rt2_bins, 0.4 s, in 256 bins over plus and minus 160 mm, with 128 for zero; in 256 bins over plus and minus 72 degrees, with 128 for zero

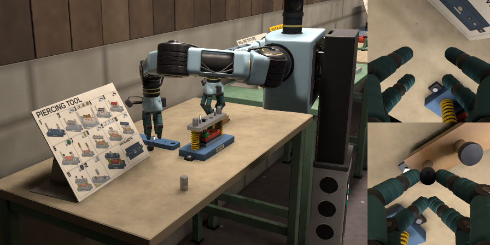R 417 -288 79, 0 0 -100, -64 -77 0, 14, tips 19 -16 131, 19 14 131, -19 5 131, -19 -7 131. L 483 160 120, 0 0 -100, 58 -82 -1, 34, tips 18 25 131, 19 -25 131, -19 -25 131, -19 25 131. Base. Camera -237 1608 665, 37 -88 -30, -92 -38 -1

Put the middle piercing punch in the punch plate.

0 128 128 139 128 128 128 255 128 130 127 128 125 127 128 125 126 128 131 127 128 128 128 128 128 128 177 128 128 128 128 128 128 128 128 128 128 128 128 128 128 128
